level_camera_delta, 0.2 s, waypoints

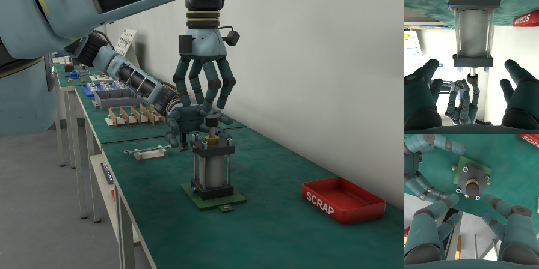R 2 156 731, 0 100 0, 69 0 -73, 38, tips 19 -27 132, 19 27 131, -19 27 131, -19 -27 131. L -4 236 792, 36 7 -93, 93 0 36, 102, tips 19 59 131, 19 -59 131, -19 -59 131, -19 59 131. Base. Camera 359, 0 29 96, 100 1 0

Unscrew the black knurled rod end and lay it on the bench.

R500500500500500500501t500500499i500500500m500500500r500500500 L512501472500500500498t500497500i500502500m500502500r500498500
